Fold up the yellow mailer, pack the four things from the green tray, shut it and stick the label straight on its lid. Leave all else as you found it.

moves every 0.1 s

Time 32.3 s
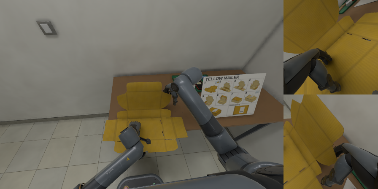C548 R543628354509598480461522589074t517502623i528592625m506592625r483591621e584613272 L492668317499600494490494401077t517500623i528405624m506409624r483406621e428623229 E493549

R509499461496481498500 Li500502500m500480501
R507506469497481499500i500497500 Li500503501
R505511477497481499500
R504514482497481499500i500497500 Li500501500
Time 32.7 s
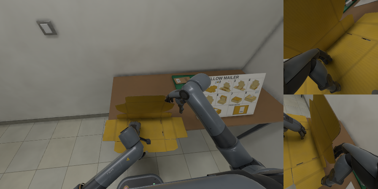C548 R547630341517597481438525574073t517502623i528591624m506592625r483591621e591612262 L492668317499600494490494401077t517500623i528407625m506408624r483406621e428623230 E493549

R503516485498481499500 Lm500480500
R502518487498481499500
R501519489498482499500 Li500499500
R500520491498482500500 L498515500m500480500
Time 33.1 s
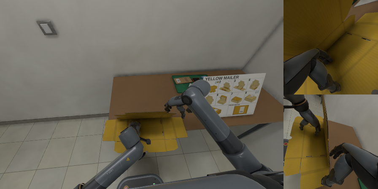C548 R547637334523596485420527554073t517502623i528590625m506592625r483591621e595611257 L492668317499600494490494401076t517500623i528407625m506408624r483406621e428623229 E493549

R498521493499483501500
R497521494500485501500 Lm500479500
R497517496500490501500
R498509500i500501500
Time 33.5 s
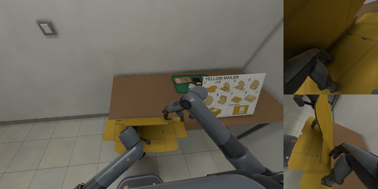C548 R547643331524597490411526539072t517502623i527588625m506592625r483591621e597610254 L492668317499600494490494401077t517500623i528406625m506407624r483406621e428623230 E493549

L498515500494500500500
R499503503499500500500i500503500
Lm500479500
R501497505499504499500i500504500
R503488509499511498500i500504500
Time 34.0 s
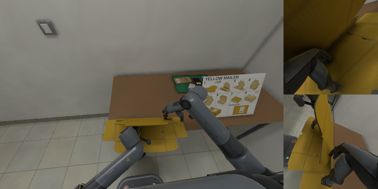C548 R547643331524597489412526540073t517502623i528590625m506592625r483591621e597610254 L492668316499600494490494401077t517500623i528406625m506407624r483406621e428623229 E493549

R503481513499515499500i500503500
R502481514499517500500
R500484514500518500500
R499485516500518500500
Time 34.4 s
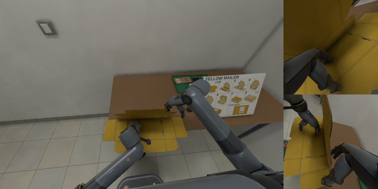C548 R547635336521596483425527560074t517502623i528594625m506592625r483591621e595611258 L492668316499600494490494401077t517500623i528406625m506407624r483406621e428623229 E493549

R498487518500517501500i500499500e489504511
R498488519501517501500i500498500
R497490521501517500500
R496492525501517500500i500498500
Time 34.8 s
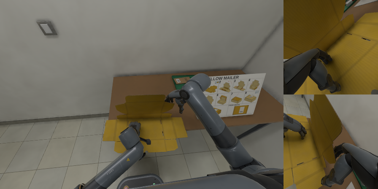C548 R546629342515597480443525578074t517502623i528592625m506592625r483591621e590613263 L492668316499600494490494401077t517500623i528406625m506407624r483406621e428623229 E493549

R495497532501518501500 Lm500479499
R493502539502518501500i500498500
R491507542502516501500i500499500
R491512542502515501500
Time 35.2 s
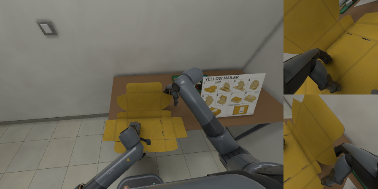C548 R543629357508597479464523591073t517502623i528591625m506592625r483591621e584612273 L492668316499600494490494401077t517500623i528406625m506407624r483406621e428623229 E493549

R492515537502514500500
R493516532502512500500 Lm500479500
R505513523502508500500 L498507501
R524508514501504500500 L498493501
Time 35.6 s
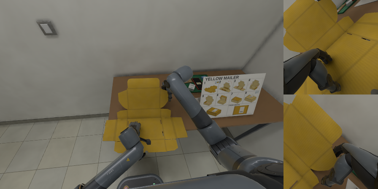C548 R541634369504598480481521596073t517502623i528591625m506592625r483591621e579611279 L492668316499600493490493401080t517500623i528406625m506402625r483406621e429623229 E493549

R539505501501501501500 L497477502495502500500
R543503486502500502500 L497460503498504500500m500504500
R536502469504500503500 L492456502500507500500m500514501
R524503455505500505500 L486461503502512499500m500516501
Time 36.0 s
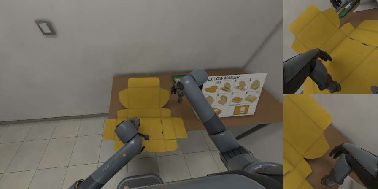C548 R557635363501598483481517597073t517502623i528591625m506592625r483591621e586612267 L489654316498600491485491402084t517500623i528406625m506393625r483406621e427623230 E493549

R515506451504500505500 L481469505503515498500m500512500
R511506454503501505500 L480476507504516498500
R509506461503501505500 L481480507504516499500
R508505467503500504500 L483481507504515499500m500502500
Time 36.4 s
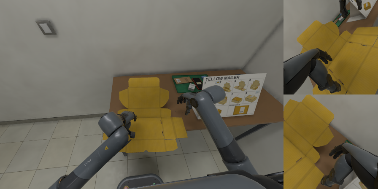C548 R563637344493599489481509598073t517502623i528591625m506592625r483591621e590615243 L482643319499600497462497408078t517500623i528406625m506405625r483406621e417619232 E493549

R506503477 L488486505503511499500m500501500
R503502489500500501500 L494493502
hold
hold
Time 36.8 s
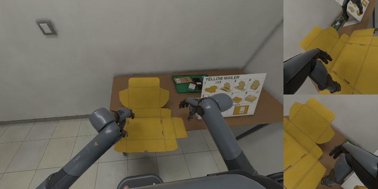C548 R564638338491599491481507598073t517502623i528591625m506592625r483591621e590615235 L478639320500600500453500412078t517500623i528406625m506406625r483406621e412617233 E493549

hold
hold
hold
R500500499 L500501499
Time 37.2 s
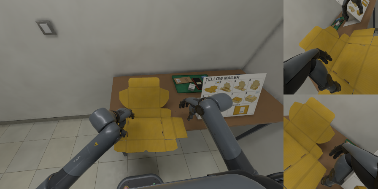C548 R564638338491599491481508598073t517502623i528591625m506592625r483591621e590615236 L478639320500600500453500412078t517500623i528406625m506406625r483406621e412617233 E493549

hold
hold
hold
R499500500 B500500499
R498500501 L499500499 B500500497
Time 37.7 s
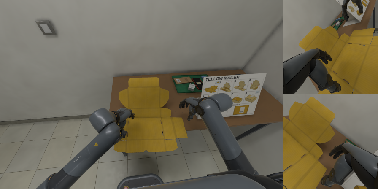C548 R564638338491599490481508598073t517502623i528591625m506592625r483591621e590615235 L478639320500600500453499412078t517500623i528406625m506406625r483406621e412617232 E493549

R497500502 L498500499 B500500494
R497500502500499500500 L497500499 B500500491
R496500502 L496500499500499500500 B500500489
R494500503500498500500 L495500499500498500500 B500500487
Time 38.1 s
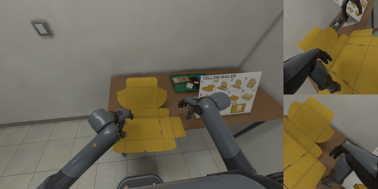C548 R562638339492599490479508598073t517502623i528591625m506592625r483591621e590615237 L477639319500600500454499411078t517500623i528406625m506406625r483406621e411617231 E493549

R492500504500498500500 L493500499500498500500 B500500485
R490500505500498500500 L492500498500498500500 B500500483
R487500506500497500500 L490500497500497500500 B500500481
R486500506500497500500 L489500497500496500500 B500500480
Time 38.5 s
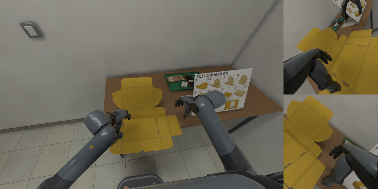C548 R558638341492599490475508597073t517502623i528591625m506592625r483591621e590615241 L473639318500600500458500409078t517500623i528406625m506406625r483406621e410616228 E493549

R485500507500496500500 L488500497500496500500 B500500478
R483500507500496500500 L486500496500496500500 B500500477
R482500507500496500500 L486500495500496500500 B500500477
R481500507500496500500 L485500495500496500500 B500500477
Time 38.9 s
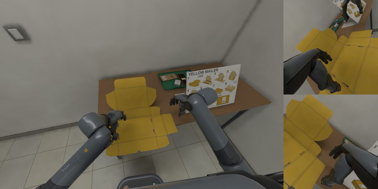C548 R550638344493599489470508595073t517502623i528591625m506592625r483591621e588616246 L467639316500600500463500407078t517500623i528406625m506406625r483406621e408615223 E493549

R479500508501495501500 L484500494500496500500 B500500476
R479500508501495501500 L484500494500495500500 B500500476
R480499507500496500500 L485500494500495500500 B500500477
R480499507500496500500 L485500494500496501500 B500500478
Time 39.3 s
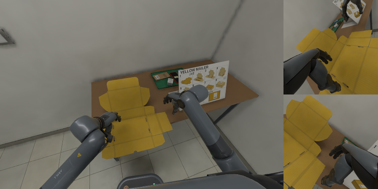C548 R541638347493599489464508593073t517502623i528591625m506592625r483591621e586617252 L460639314500600500470500405078t517500623i528406625m506406625r483406621e407614217 E493549

R480500506500495500500 L485500493500496501500 B500500479
R480500505500495500500 L486500493500495500500 B500500481
R481500505500496500500 L486500494499496500500 B500500483
R482500505500496500500 L487500494499496500500 B500500484
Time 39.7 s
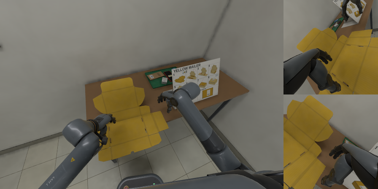C548 R533638350494599489457508590073t517502623i528591625m506592625r483591621e584617257 L454639311500600499476499403078t517500623i528406625m506406625r483406621e406612212 E493549

R484500504500497500500 L489500494500496500500e495494490 B500500486
R486500503500497500500 L491501494500497500500e496494490 B500500489
R487500502500497500500 L491500495500498500500 B500500491
R489499502 L492500496500498500500 B500500494
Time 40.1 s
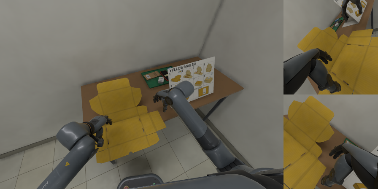C548 R527638351495599488453508588073t517502623i528591625m506592625r483591621e582617261 L450639309500600499480499402078t517500623i528406625m506406625r483406621e404609207 E493549

R492499502501498500500 L494500497500498500500 B500500496
R493500501 L496500497
R495500501500499501500 L497500498500499500500
R496500501 L497500499
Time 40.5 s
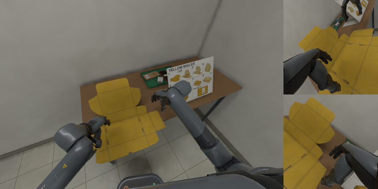C548 R524638351495599488452508587073t517502623i528591625m506592625r483591621e581617262 L448639308500600499482499402078t517500623i528406625m506406625r483406621e404608205 E493549

R498500501500499500500 L498500499500499500500
R499500500
hold
hold
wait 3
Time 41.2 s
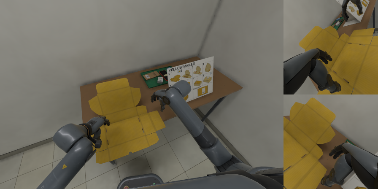C548 R524638351495599488451508587073t517502623i528591625m506592625r483591621e580617263 L448639308500600499483499401078t517500623i528406625m506406625r483406621e404608205 E493549

hold
Re500503502 Le499504501
Le502507501
Le518516496
L500499500e538524492
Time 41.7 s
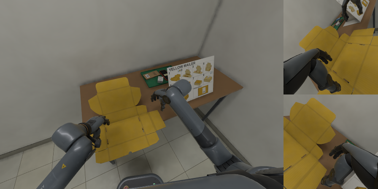C548 R524636351495599489451508587073t517502623i528591625m506592625r483591621e581617263 L448638308501600499483499401078t517500623i528406625m506406625r483406621e407610204 E493549

Le549527492
Le572530494
R501500500 Le569524498
Le551515502
